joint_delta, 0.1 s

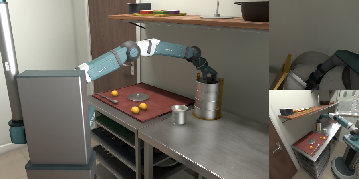R joints 66 58 44 39 12, 398 -710 174, 14 1 -99, 24 -97 2, 0, tips 15 42 124, 21 54 125, 3 53 124. Torso joints 686. Base. Camera -1042 -351 636, 95 4 -32, 4 -100 -2

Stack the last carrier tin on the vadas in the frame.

R499494513494501500t503530485i498481491m501493497
